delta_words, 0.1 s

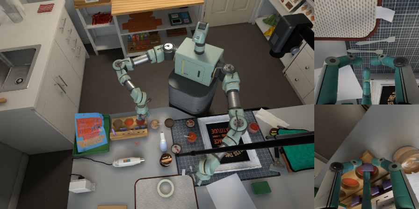R -189 1240 683, -4 100 -5, 36 -3 -93, 29, tips 0 -22 147, 20 11 147, -20 11 147. L 194 1245 248, 0 100 0, -58 0 82, 21, tips 0 18 133, 16 -9 132, -16 -9 132. Base. Camera 1280, -6 84 53, 100 7 0

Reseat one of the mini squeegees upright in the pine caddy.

R left 1 near 1 tipaway 1 cw 1 tipright 1 close 1t500500499i500500500m500500500 L right 0 open 1t500500500i500500500m499500500 B500500500
